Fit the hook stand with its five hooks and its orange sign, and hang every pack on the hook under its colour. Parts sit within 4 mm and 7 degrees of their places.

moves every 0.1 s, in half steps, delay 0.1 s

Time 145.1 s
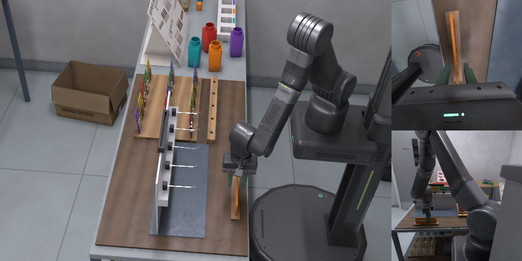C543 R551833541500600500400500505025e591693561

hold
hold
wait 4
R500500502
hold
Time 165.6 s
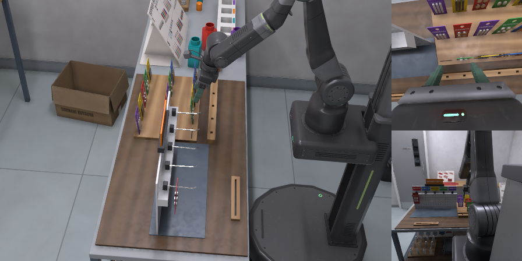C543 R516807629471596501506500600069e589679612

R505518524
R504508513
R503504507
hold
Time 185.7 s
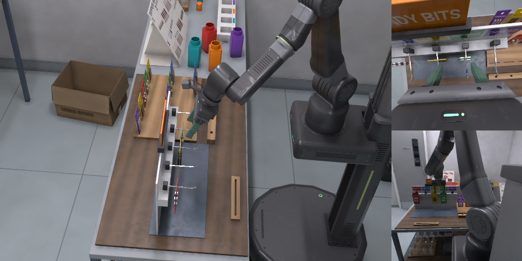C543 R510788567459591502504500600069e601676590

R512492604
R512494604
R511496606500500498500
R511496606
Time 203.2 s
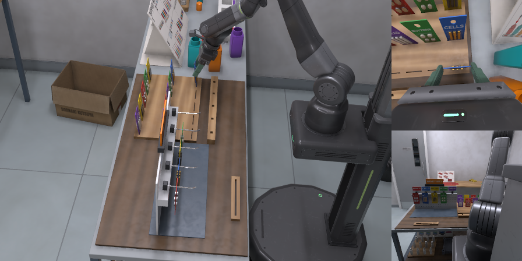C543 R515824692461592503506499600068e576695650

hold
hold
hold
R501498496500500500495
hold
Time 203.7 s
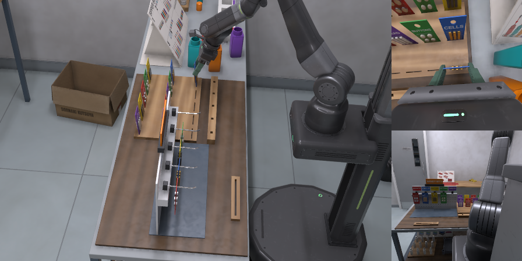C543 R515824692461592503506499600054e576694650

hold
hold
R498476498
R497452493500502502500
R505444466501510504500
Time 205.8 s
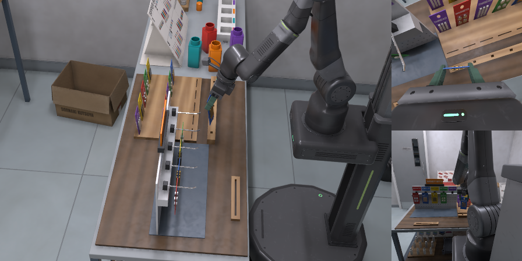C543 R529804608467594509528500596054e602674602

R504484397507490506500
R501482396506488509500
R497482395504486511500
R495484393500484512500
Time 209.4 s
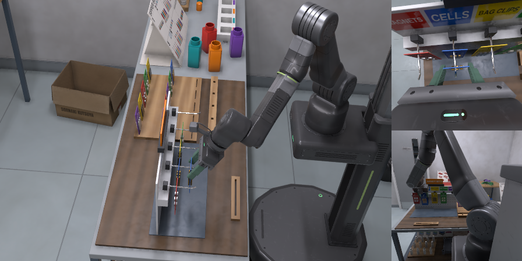C543 R509801527450587503505500600054e592689566

R481500502
R496502501500500502514
hold
hold
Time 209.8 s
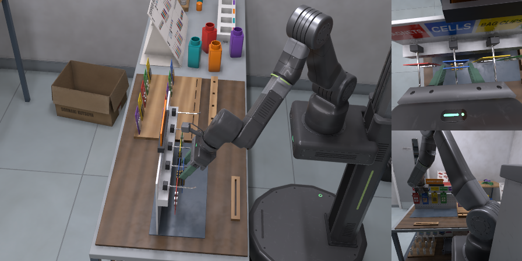C543 R505801527450586503505500600054e591690565

R502498502
hold
hold
hold
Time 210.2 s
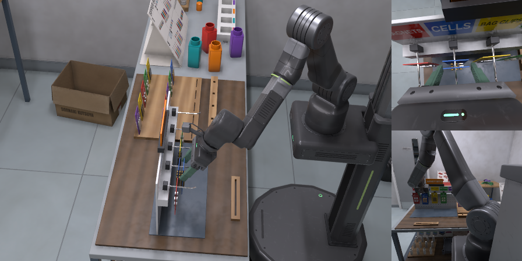C543 R505801527450586503505500600068e591690565

hold
hold
hold
R514478501
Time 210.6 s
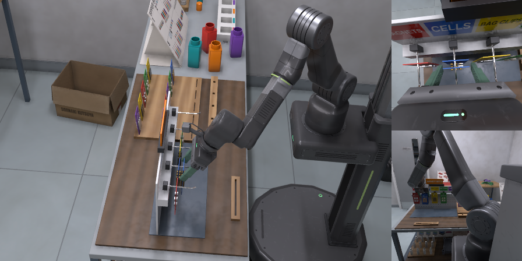C543 R505801527450586503505500600068e591690565

R528454502
R537432508498500498500
R537418518499500496500
R530410533500500492500
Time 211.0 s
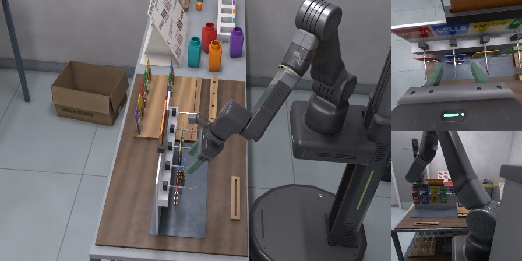C543 R512788528451587502505500600068e600683572

R521408547500502488500
R510412561499502485500
R498418569499500484500
R485428576500500482500
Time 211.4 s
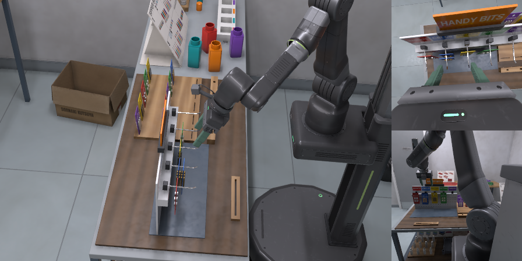C543 R514769540460591501505501600068e607676585

R474436580500500482500
R463448584500500482500
R454460587500502480500
R444474587500502480500
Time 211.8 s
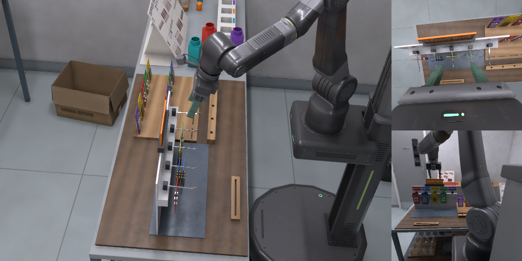C543 R507757558473596501506501600068e604675591

R440484586502500482500
R438494585501500484500
R438502585499500484500
R442514586499500484500
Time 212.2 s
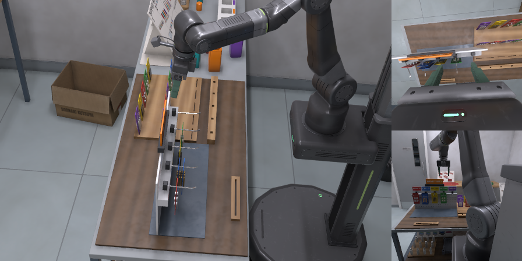C543 R493756576487599500505500600068e590680594

R446528585499500484500
R455544581499502484500
R464558576501502484500
R476570571501500486500
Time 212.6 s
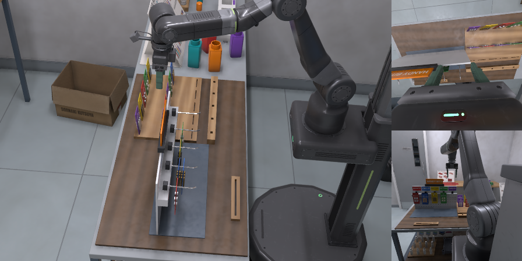C543 R483765594500600500506500600068e574689598

R487582563500500488500
R497590555500500490500
R505594546500500492500
R510596541500500492500
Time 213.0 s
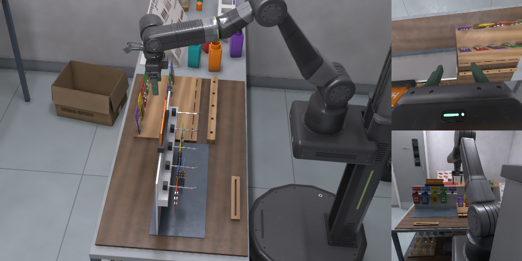C543 R481785606508600499506500600068e564697602

R513596535499500494500
R513582529499500496500
R512564523501500496500
R509544514501500496500
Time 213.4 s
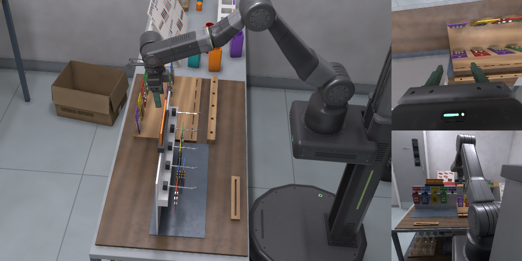C543 R483803613513599499506500600068e558703605

R504526509
R503514507
R503506505
hold
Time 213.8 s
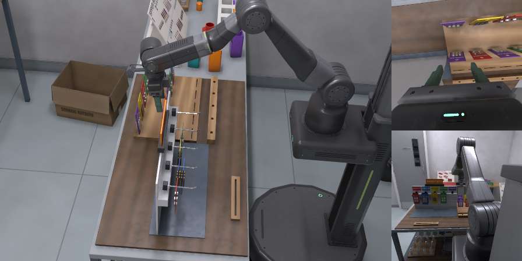C543 R484808614514599499506500600068e556704606

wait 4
R502500500
hold
R502500498
hold
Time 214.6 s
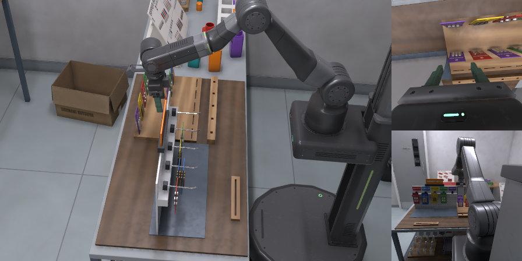C543 R484808614514599499506500600068e556704605

hold
hold
R504518499
R506540499
R508552500
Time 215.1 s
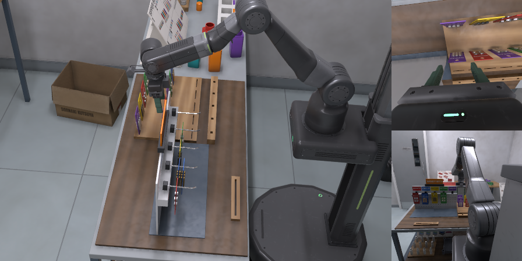C543 R484811614514599499506500600068e555706605

R508550500
R510544500
R508534502
R504518501
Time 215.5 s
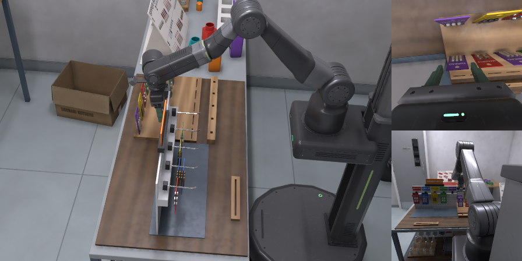C543 R485821614514599499506500600068e552709605

R502506500
hold
R502498500500500500483
hold
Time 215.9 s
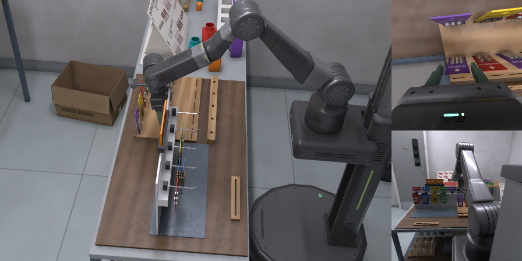C543 R486823614514599499506500600068e552710605

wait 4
R502498500500500500495
hold
hold
hold
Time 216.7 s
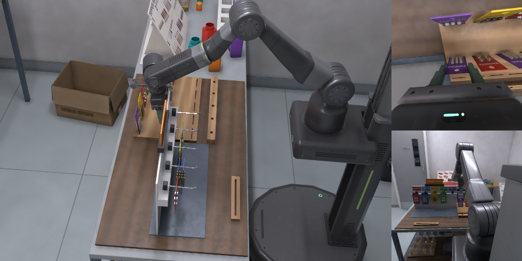C543 R486823614514599499506500600055e552710605

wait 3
R500474502
R493448505500500502500
R478428516501500506500
R463418529502500513500
R462410539500500518500
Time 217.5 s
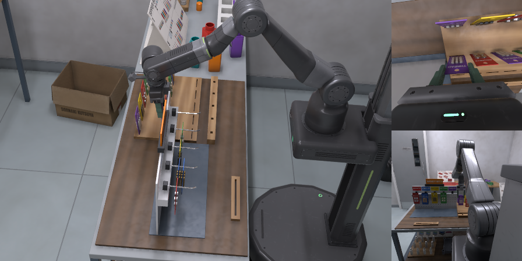C543 R482811616511599499506500600055e556705607

R474408540501500525500
R513416527502500531500
R555432511502498533500
R585456495502498531500
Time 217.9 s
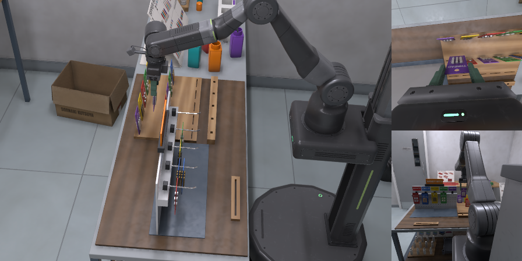C543 R480793623491600500506500600055e571690610

R596480481501500525500
R600498471502500519500
R600506469501500515500
R600512467500500510500
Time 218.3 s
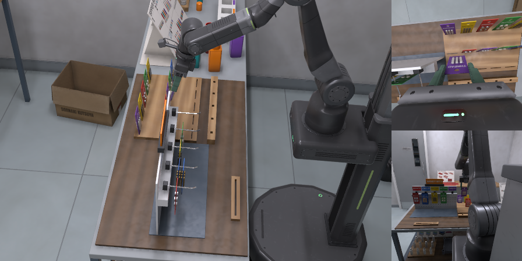C543 R501790618473596502505500600055e593677608

R598516467500500510500
R590518467500500508500
R579518471501500506500
R557514479499500504500
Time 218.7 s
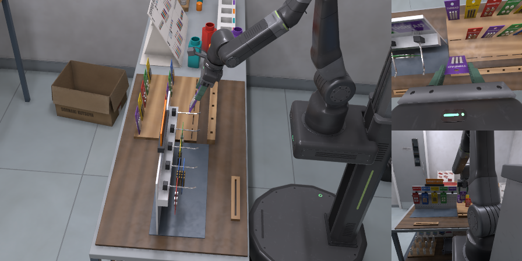C543 R521793611466594502505500600055e607672606

R537508487
R522504492500500500500
R513504495
hold
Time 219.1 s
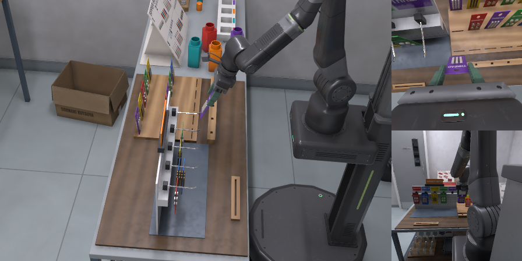C543 R528795608465594502505500600055e610671606

hold
R500498500500500502500
hold
hold
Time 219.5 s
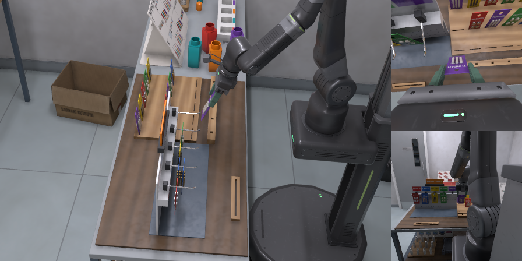C543 R529795608464593502505500600055e610671606

hold
hold
hold
R500500502
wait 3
